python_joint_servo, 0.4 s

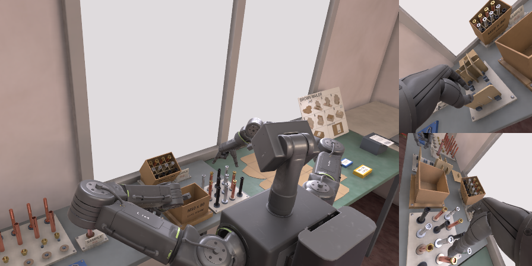R joints 91 68 -84 104 98 -59 -10, 526 -260 171, 0 0 -100, 71 70 0, 60, tips 13 -11 103, 13 88 104, 5 37 62, -9 34 56, -18 33 50. L joints 113 41 -122 132 48 -73 108, 466 124 107, 8 1 -100, -99 -10 -8, 4, tips 12 -27 104, 13 -52 105, 6 -37 62, -8 -34 55, -18 -33 50. Torso joints 650. Base. Camera -349 621 952, 68 -57 -46, -61 -79 8
right.servo_j([1.593, 1.187, -1.475, 1.816, 1.709, -1.037, -0.174])
right.gripper.move(0.060)
right.move_thumb(0.013, -0.011, 0.103)
right.move_index(0.013, 0.088, 0.104)
right.move_middle(0.005, 0.037, 0.062)
right.move_ring(-0.009, 0.034, 0.056)
right.move_little(-0.018, 0.033, 0.050)
left.servo_j([1.976, 0.707, -2.137, 2.308, 0.838, -1.282, 1.885])
left.gripper.move(0.004)
left.move_thumb(0.012, -0.027, 0.104)
left.move_index(0.013, -0.052, 0.105)
left.move_middle(0.006, -0.037, 0.062)
left.move_ring(-0.008, -0.034, 0.055)
left.move_little(-0.018, -0.033, 0.050)
torso.move(0.650)
base.move(0.000, 0.000, 0.000)

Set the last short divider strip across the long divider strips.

right.move_thumb(0.013, -0.010, 0.103)
right.move_index(0.013, 0.089, 0.104)
right.move_middle(0.005, 0.036, 0.063)
right.move_little(-0.018, 0.033, 0.051)
left.servo_j([1.941, 0.692, -2.150, 2.293, 0.806, -1.276, 1.894])
left.move_little(-0.018, -0.033, 0.049)
